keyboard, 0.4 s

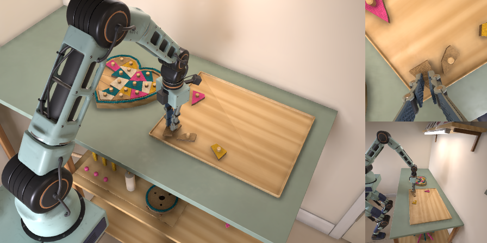R -1 927 802, 0 100 0, 65 0 -76, 12. Base. Camera 974, 3 75 66, 100 -4 0

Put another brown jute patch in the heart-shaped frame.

> a28 r43 w25 e11 x12
